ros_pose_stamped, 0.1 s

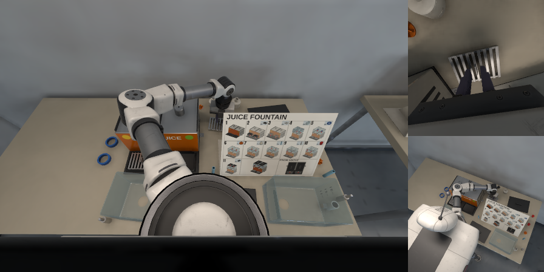R 759 -85 48, 0 0 -100, -15 -99 0, 21. Base. Head 0 58. Camera 239 0 724, 53 0 -85, 0 -100 0
pose: {position: {x: 0.7588, y: -0.0852, z: 0.0479}, orientation: {x: -0.997, y: 0.074, z: -0.002, w: 0.000}}
gripper: {position: 0.0211}
base: {forward: 0.0000, left: 0.0000, turn_left: 0.000}
head: {pan: 0.000, tilt: 1.011}

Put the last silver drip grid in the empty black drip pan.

pose: {position: {x: 0.7586, y: -0.0855, z: 0.0326}, orientation: {x: -0.997, y: 0.074, z: -0.002, w: 0.001}}
base: {forward: -0.0002, left: 0.0001, turn_left: 0.000}
head: {pan: 0.000, tilt: 1.010}
